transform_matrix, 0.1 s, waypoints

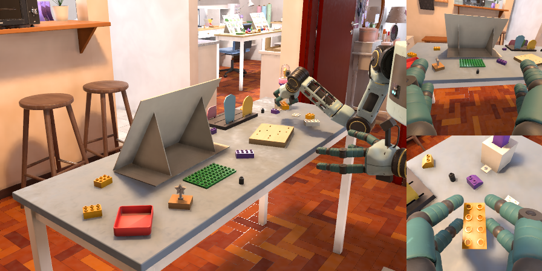R 357 -613 894, 10 -77 -63, -99 -12 0, 26, tips 19 -21 131, 19 21 131, -19 22 131, -19 -22 131. L 410 323 1017, 67 -74 -8, -74 -67 8, 112, tips 19 66 131, 19 -66 131, -19 -66 131, -19 66 131. Base. Camera 715 1187 1353, 1 -94 -33, -100 0 -1
right matrix: 0.076 -0.992 0.096 0.357 -0.625 -0.122 -0.771 -0.613 0.777 -0.001 -0.630 0.894; gripper: 0.026; thumb: 0.019 -0.021 0.131; index: 0.019 0.021 0.131; middle: -0.019 0.022 0.131; ring: -0.019 -0.022 0.131
left matrix: 0.109 -0.737 0.667 0.410 -0.007 -0.671 -0.741 0.323 0.994 0.076 -0.078 1.017; gripper: 0.112; thumb: 0.019 0.066 0.131; index: 0.019 -0.066 0.131; middle: -0.019 -0.066 0.131; ring: -0.019 0.066 0.131
base: 0.000 0.000 0.000

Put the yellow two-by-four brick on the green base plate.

right matrix: 0.323 -0.860 0.395 0.356 -0.541 -0.510 -0.669 -0.587 0.776 0.002 -0.630 0.911; middle: -0.019 0.016 0.130; ring: -0.019 -0.017 0.130
left matrix: 0.108 -0.737 0.667 0.410 -0.007 -0.671 -0.741 0.323 0.994 0.076 -0.078 1.017
